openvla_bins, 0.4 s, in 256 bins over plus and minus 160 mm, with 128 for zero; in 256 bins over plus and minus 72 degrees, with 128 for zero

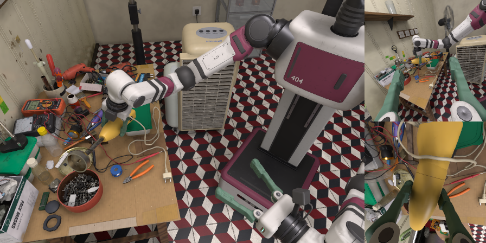R -244 20 855, -30 63 72, 90 44 -1, 56. L 127 129 537, -62 -58 53, 79 -46 41, 100. Camera 813, 0 -66 -75

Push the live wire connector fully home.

142 134 107 111 149 139 117 127 124 127 126 127 130 255
